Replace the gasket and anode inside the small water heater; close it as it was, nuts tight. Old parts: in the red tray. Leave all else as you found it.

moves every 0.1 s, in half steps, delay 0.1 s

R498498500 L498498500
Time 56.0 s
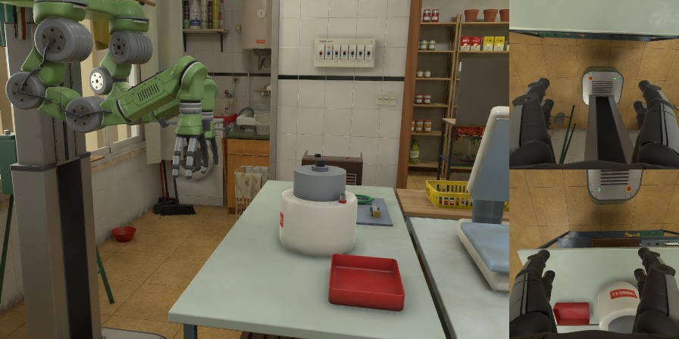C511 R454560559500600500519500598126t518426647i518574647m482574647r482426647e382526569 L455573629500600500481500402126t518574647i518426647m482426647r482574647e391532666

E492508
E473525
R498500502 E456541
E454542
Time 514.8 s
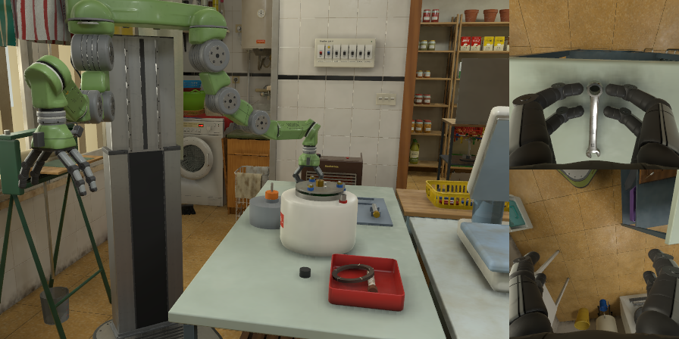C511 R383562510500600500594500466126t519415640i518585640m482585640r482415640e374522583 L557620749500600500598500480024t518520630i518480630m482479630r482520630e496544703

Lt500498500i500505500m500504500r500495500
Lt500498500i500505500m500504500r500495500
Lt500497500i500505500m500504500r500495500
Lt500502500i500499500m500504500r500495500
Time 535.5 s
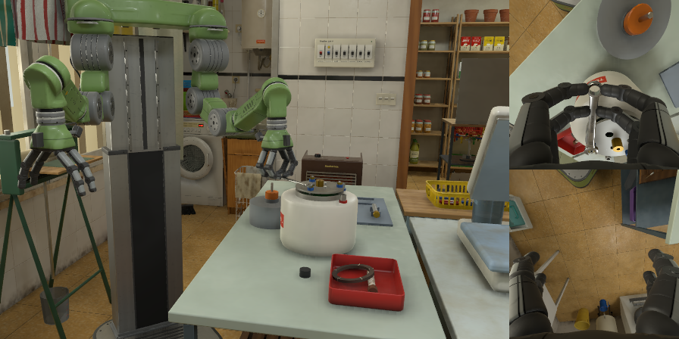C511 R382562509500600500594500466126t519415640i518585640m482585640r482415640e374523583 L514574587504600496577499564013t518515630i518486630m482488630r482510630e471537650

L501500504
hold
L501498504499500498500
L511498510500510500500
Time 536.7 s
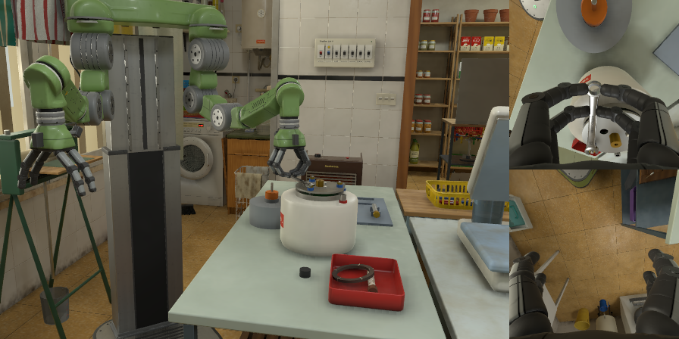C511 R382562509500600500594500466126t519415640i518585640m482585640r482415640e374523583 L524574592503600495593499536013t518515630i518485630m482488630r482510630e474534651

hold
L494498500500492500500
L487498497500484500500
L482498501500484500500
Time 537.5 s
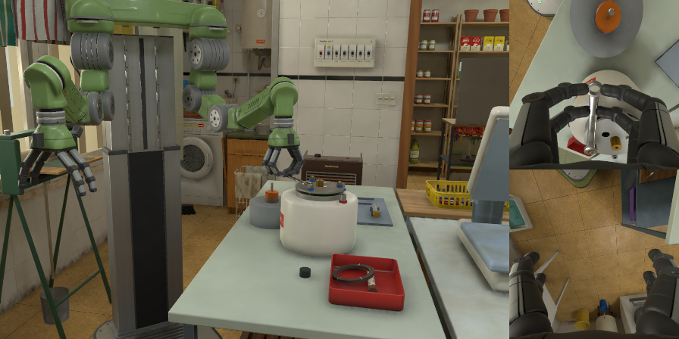C511 R383562509500600500594500466126t519415640i518585640m482585640r482415640e374523583 L518574594503600495589499546013t518515630i518486630m482488630r482510630e470536654

L488472516
L492480508
hold
hold
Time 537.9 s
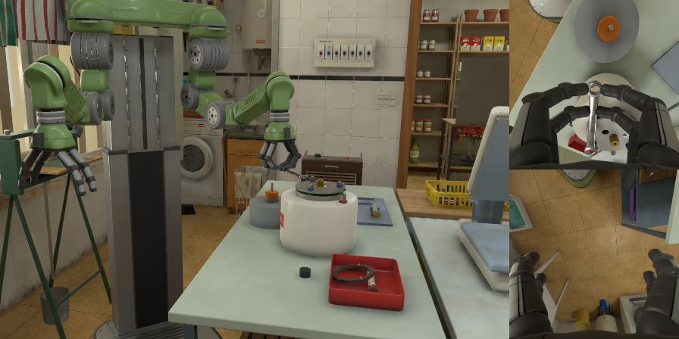C511 R382562509500600500594500466126t519415640i518585640m482585640r482415640e374523583 L517570596503600495589499546013t518515630i518486630m482488630r482510630e469534655

hold
L486498487498486501500
L469498471498470501500
L451498457500456500500
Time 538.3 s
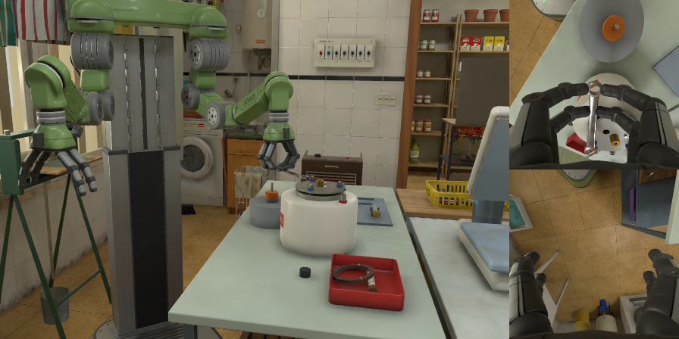C511 R383562509500600500594500466126t519415640i518585640m482585640r482415640e374523583 L514570593503600495583500555013t518515630i518486630m482488630r482510630e469534654

L439498448500446500500e489496476
L432498446499444502500e487492474
L436500453499448502500e487496474
L452510469498462501500e489504482
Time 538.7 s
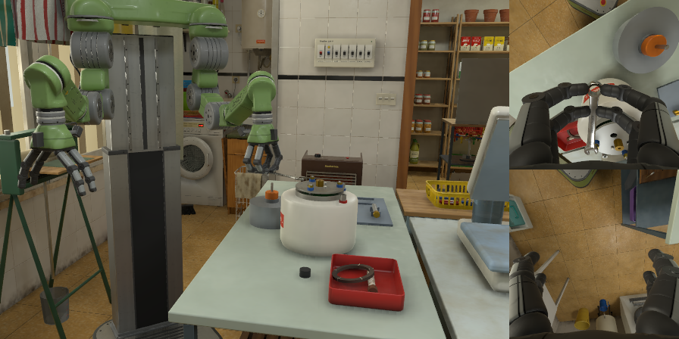C511 R382562509500600500594500466126t519415640i518585640m482585640r482415640e374523583 L500570581504600498556500583013t518515630i518486630m482488630r482510630e466534649

L473518484498478501500e494510493
L489514497498490501500e498508499
L498504501
hold
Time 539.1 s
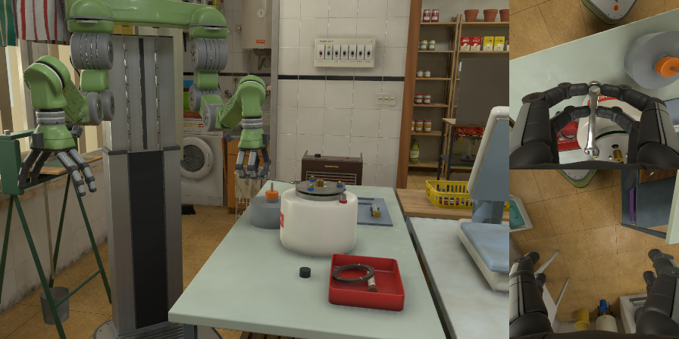C511 R382562509500600500594500466126t519415640i518585640m482585640r482415640e374523583 L497573579505600498547500588013t518515630i518486630m482488630r482510630e465535648

hold
L512502505500504500500
L522504505
L523506502500504500500
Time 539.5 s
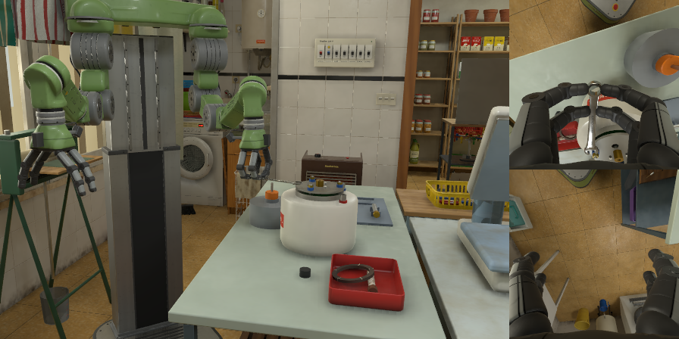C511 R382562509500600500594500466126t519415640i518585640m482585640r482415640e374523583 L499573579504600498548500588013t518515630i518486630m482488630r482510630e466535648

L519504501
L515502500
L511500501
L506498500
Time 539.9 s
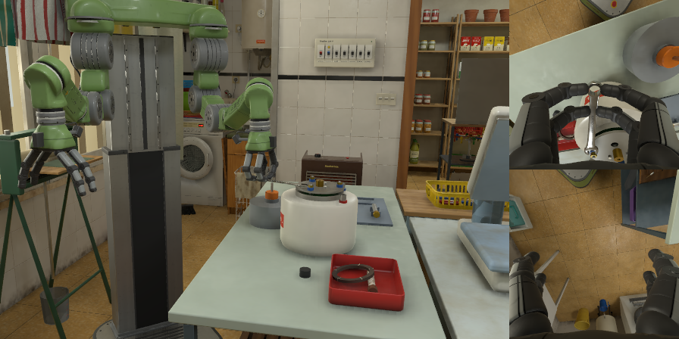C511 R383562509500600500594500466126t519415640i518585640m482585640r482415640e374523583 L503574579504600498549500587013t518515630i518486630m482488630r482510630e468535647

L504496499498498501500
L500498494500494500500
L494498487500488500500
L490498478500480500500
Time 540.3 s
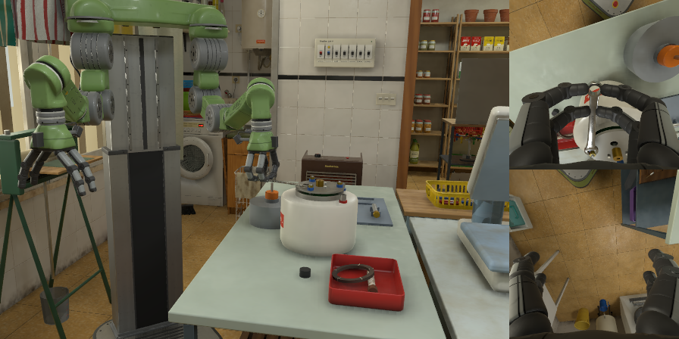C511 R382562509500600500594500466126t519415640i518585640m482585640r482415640e374523583 L503574577504600498545500589013t518515630i518486630m482488630r482510630e468535645

L488498470500474500500
L488498464499470498500
L490498461498468499500
L493498465498470501500
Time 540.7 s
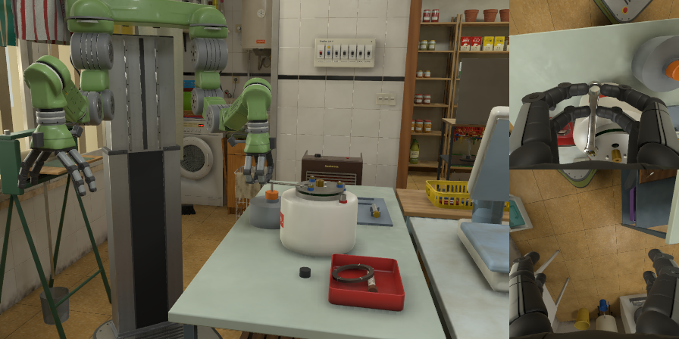C511 R382562509500600500594500466126t519415640i518585640m482585640r482415640e374523583 L500574569505600499525500597013t518515630i518486630m482488630r482510630e469535638

L494498469498472501500
L495498474498478501500
L499498482500486500500i499520488m499518487r499482487
L502498493500494500500
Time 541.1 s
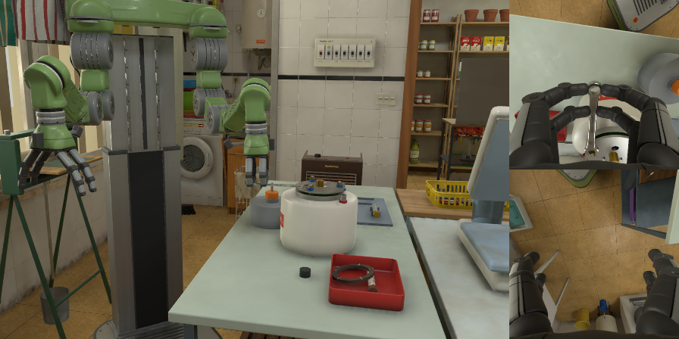C511 R382562509500600500594500466126t519415640i518585640m482585640r482415640e374523583 L499574563504600500508500600013t518515630i518486630m482488630r482510630e470535632

L506496500498498499500
L509498504
L510498506
L508498506
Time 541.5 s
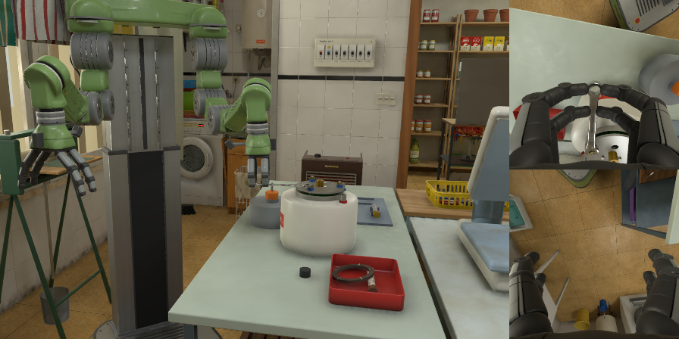C511 R382562509500600500594500466126t519415640i518585640m482585640r482415640e374523583 L501574563505600499507501600013t518515630i518486630m482488630r482510630e471535632

L508498506
hold
hold
hold
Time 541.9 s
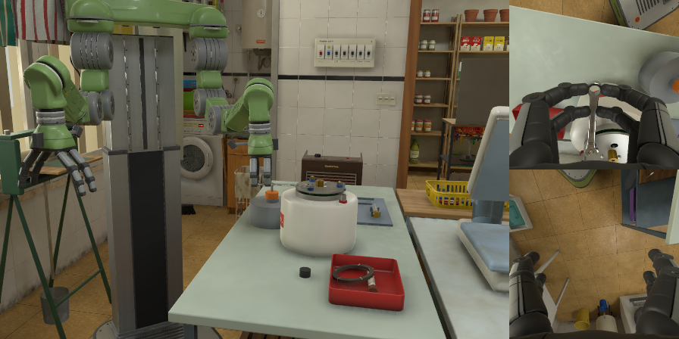C511 R382562509500600500594500466126t519415640i518585640m482585640r482415640e374523583 L502574564505600499507501600013t518515630i518486630m482488630r482510630e471535633

hold
L503498520500514500500
L506498540500530500500
L512498553500542500500
L518500559502550499500
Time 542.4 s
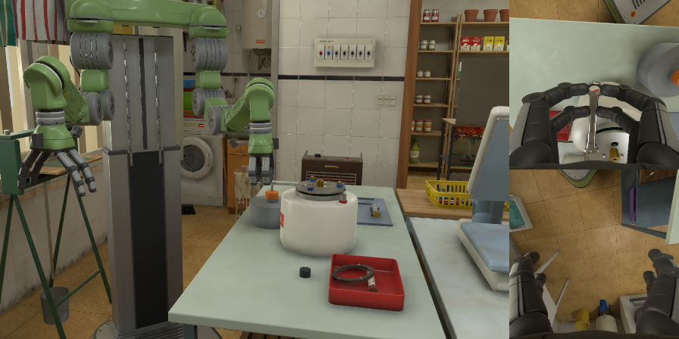C511 R382562509500600500594500466126t519415640i518585640m482585640r482415640e374523583 L503574568504600498522501598013t518515630i518485630m482488630r482510630e471535636

L525498562502552499500
L531498560500552500500
L530500550499546498500
L527500538499536498500
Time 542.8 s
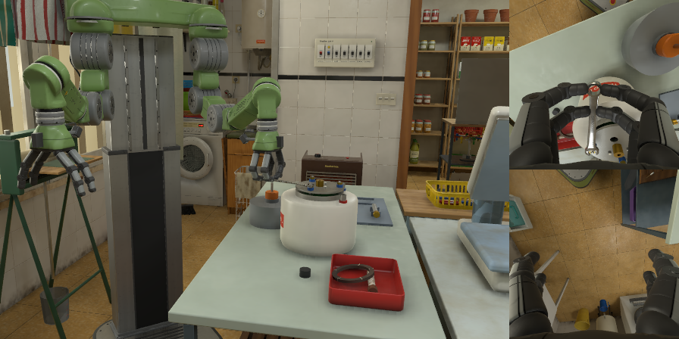C511 R382562509500600500594500466126t519415640i518585640m482585640r482415640e374523583 L508574580503600497558501581013t518514630i518485630m482488630r482510630e470535647

L517500524501520498500
hold
L504498507500502500500
hold
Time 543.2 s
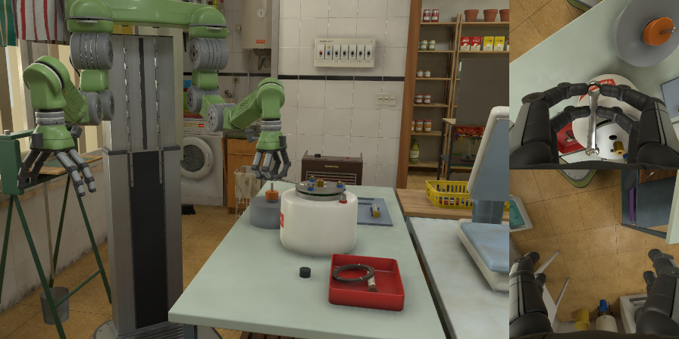C511 R382562509500600500594500466126t519415640i518585640m482585640r482415640e374523583 L510574582503600497565500576013t518514630i518485630m482488630r482510630e470535648

hold
L499500502499496498500
L495498495499488498500
L491498490500484500500
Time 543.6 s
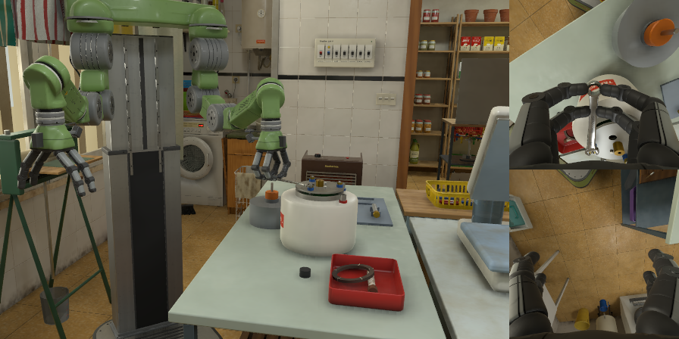C511 R382562509500600500594500466126t519415640i518585640m482585640r482415640e374523583 L510574582504600497563500578013t518514630i518485630m482488630r482510630e470535648

L489498490500486500500
L484498496499490498500
L480496503
L477492508498496501500
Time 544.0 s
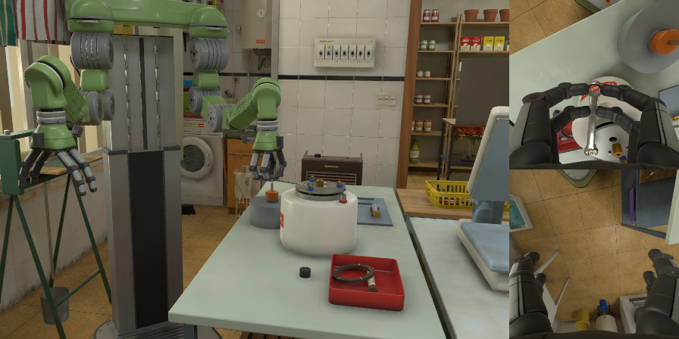C511 R383562509500600500594500466126t519415640i518585640m482585640r482415640e374523583 L506574581504600498556500583013t518515630i518486630m482488630r482510630e469535647

L478488510
L482480509t501489493i499520487m499518488r499482488
L485476506
L491484505
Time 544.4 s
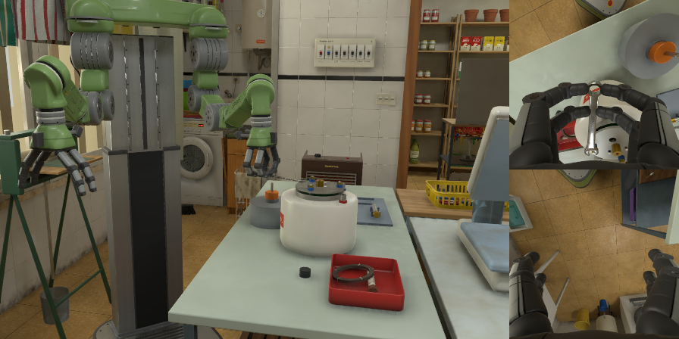C511 R382562509500600500594500466126t519415640i518585640m482585640r482415640e374523583 L502571582504600497555500584013t519515630i518486630m482488630r482510630e467534649

hold
hold
hold
L522498513500510500500
L546498525500518500500
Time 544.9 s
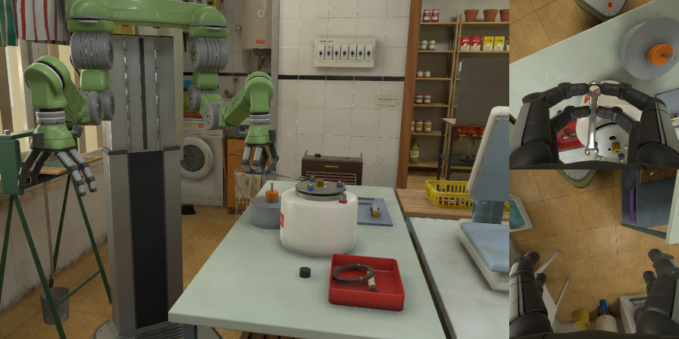C511 R382562509500600500594500466126t519415640i518585640m482585640r482415640e374523583 L502570582504600497556500583013t520515630i518486630m482488630r482510630e467533649

L567498540500526500500
L582498551500532500500
L591498561502536499500
L593498568502540499500
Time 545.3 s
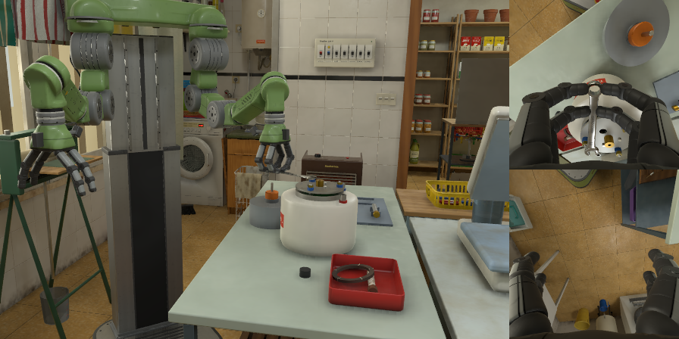C511 R382562509500600500594500466126t519415640i518585640m482585640r482415640e374523583 L517570591502600497572501570013t520515630i518486630m482488630r482510630e472531652

L583498571499538498500
L567500565499532498500
L546510548501522498500
L526516528501512498500
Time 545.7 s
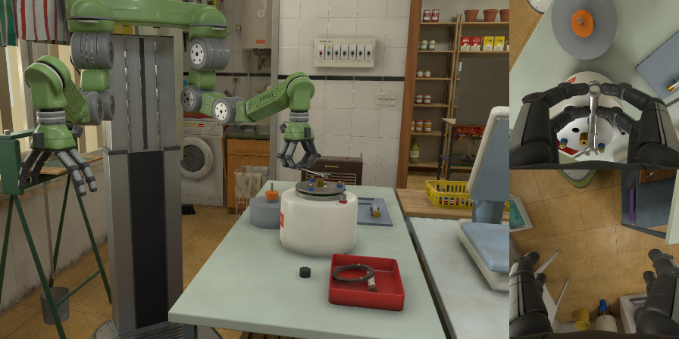C511 R383562509500600500594500466126t519415640i518585640m482585640r482415640e374523583 L534570604501600496587501549013t520515630i518486630m482488630r482510630e477529655

L509512512
L501504504
hold
hold
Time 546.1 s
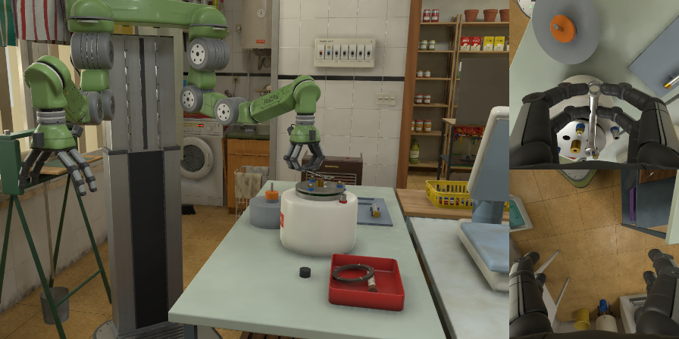C511 R383562509500600500594500466126t519415640i518585640m482585640r482415640e374523583 L536573607502600497589500546013t520515630i518486630m482488630r482510630e477530655

hold
hold
L488500487500488500500
L478502473498476501500
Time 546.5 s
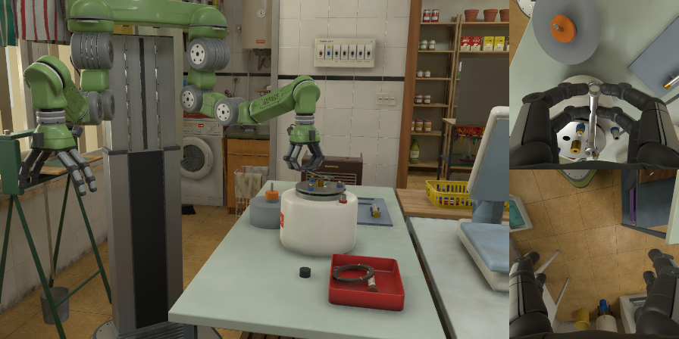C511 R383562509500600500594500466126t519415640i518585640m482585640r482415640e374523583 L535573606502600497587500549013t520515630i518486630m482488630r482510630e477531655

L482504472498478501500
L494504477500486500500
L502502485500492500500
L504502493
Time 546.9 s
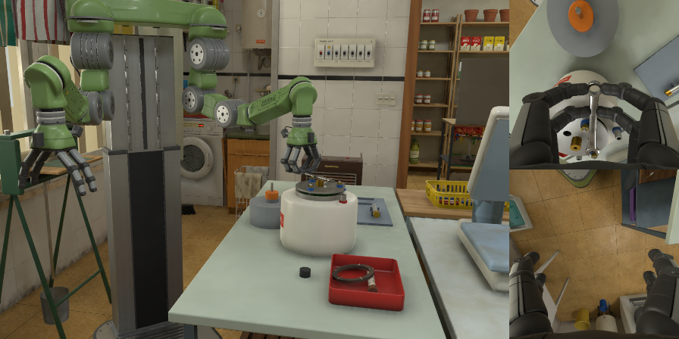C511 R383562509500600500594500466126t519415640i518585640m482585640r482415640e374523583 L534574600502600497580500560013t520515630i518486630m482488630r482511630e477532652

L505500495
L504498499
L507496504498506499500
L513498511498514499500
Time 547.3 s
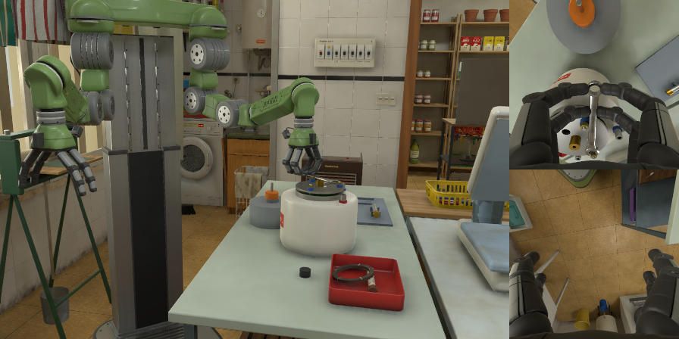C511 R383562509500600500594500466126t519415640i518585640m482585640r482415640e374523583 L535574599502600497580500559013t520515630i518486630m482488630r482511630e478532652

L523498517500520500500
L532498518500526500500
L536498519500530500500
L538498519499532498500
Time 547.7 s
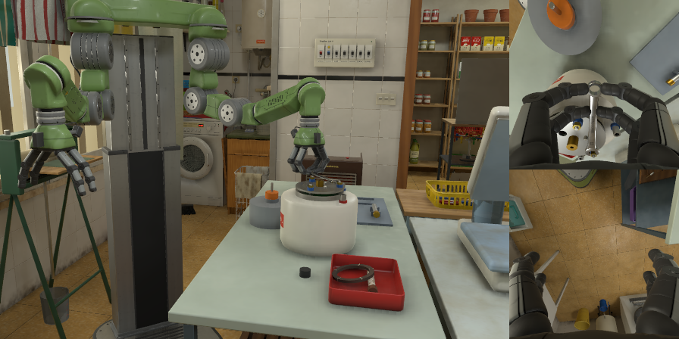C511 R383562509500600500594500466126t519415640i518585640m482585640r482415640e374523583 L541574603501600496590500543013t520515630i518486630m482488630r482511630e482530652

L538498517499530498500
L535498514499528498500
L525498510500522500500
L519498507500514500500
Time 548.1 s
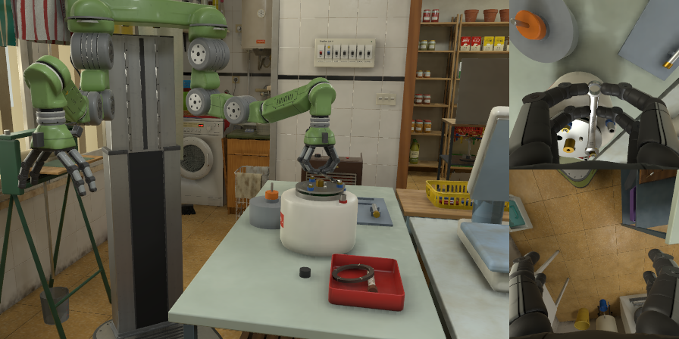C511 R383562509500600500594500466126t519415640i518585640m482585640r482415640e374523583 L549574605501600496597500523013t520515630i518486630m482488630r482511630e486528651

L511498501499506498500t499489493i501520486m501517489r501482489
L505498497
L503498495
L502498493
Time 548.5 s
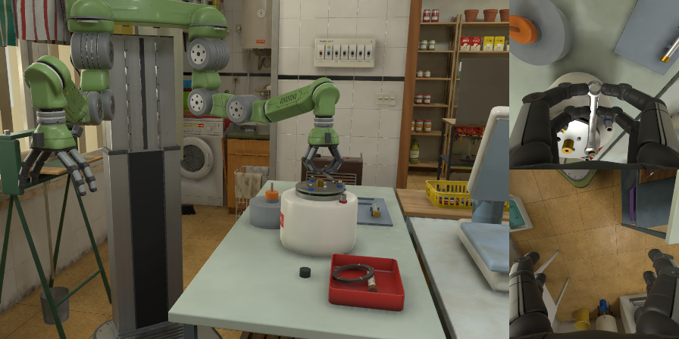C511 R383562509500600500594500466126t519415640i518585640m482585640r482415640e374523583 L550574605501600496598500520013t519515630i518486630m482488630r482511630e487528650

L502498491
L500498494
hold
L498498501498500501500
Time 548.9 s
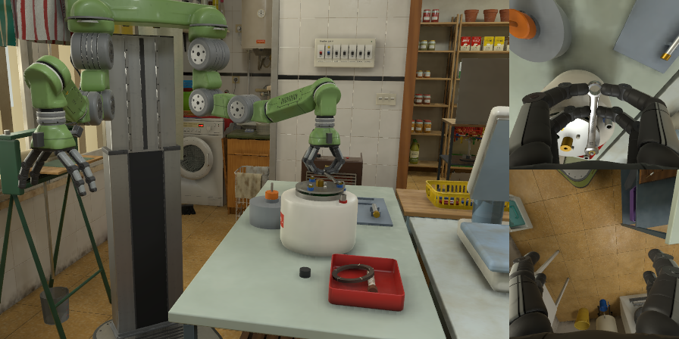C511 R383562509500600500594500466126t519415640i518585640m482585640r482415640e374523583 L551574603501600496598500520013t519515630i518486630m482488630r482511630e488527649

hold
hold
L499498502500500500500
hold
L509498502500508500500
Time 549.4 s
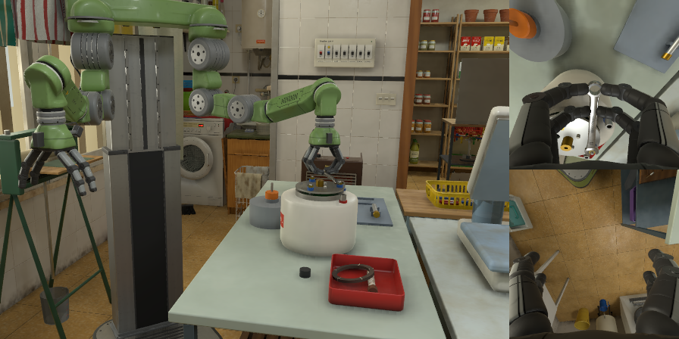C511 R383562509500600500594500466126t519415640i518585640m482585640r482415640e374523583 L551574603501600496598500520013t519515630i518486630m482488630r482511630e488527649

L524498504500522500500
L541498506500536500500
L552498503500546500500
L559498497499552498500
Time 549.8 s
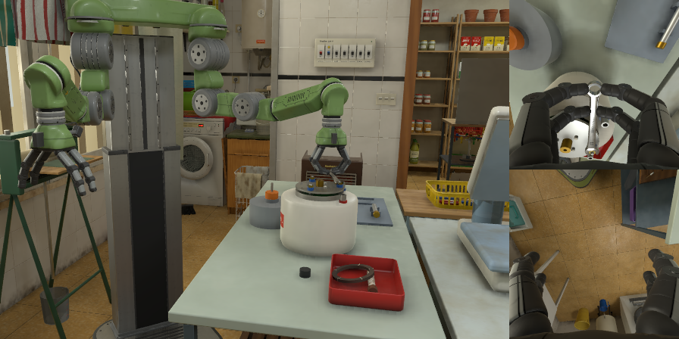C511 R383562509500600500594500466126t519415640i518585640m482585640r482415640e374523583 L559574603499600496600501497013t519515630i518486630m482488630r482511630e495524647

L560498492498552499500
L557498487499552498500
L555498481499552498500
L548496479499548498500
